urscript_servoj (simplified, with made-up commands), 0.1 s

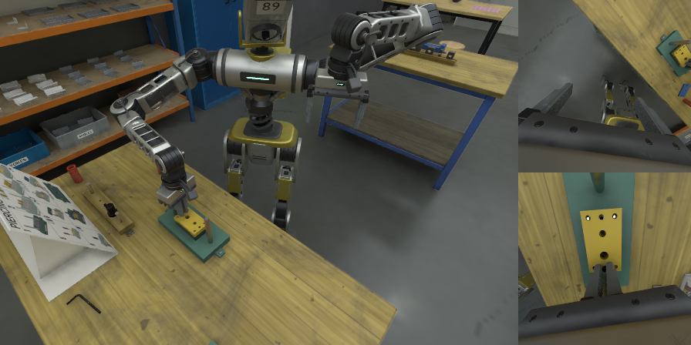R joints 69 39 -79 94 -106 89 165, 465 -171 73, 0 0 -100, 93 -36 0, 8. L joints -22 133 49 107 133 -94 45, 354 238 390, 0 0 -100, 0 -100 0, 110. Torso joints 479. Base. Camera 1007 169 776, -73 -13 -67, -19 98 1
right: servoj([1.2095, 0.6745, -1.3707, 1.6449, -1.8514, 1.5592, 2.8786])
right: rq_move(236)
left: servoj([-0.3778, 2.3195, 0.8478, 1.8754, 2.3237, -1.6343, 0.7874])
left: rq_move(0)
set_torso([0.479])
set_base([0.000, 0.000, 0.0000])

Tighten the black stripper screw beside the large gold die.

right: servoj([1.2104, 0.6785, -1.3692, 1.6470, -1.8499, 1.5606, 2.8766])
right: rq_move(201)
set_base([0.000, 0.000, 0.0005])
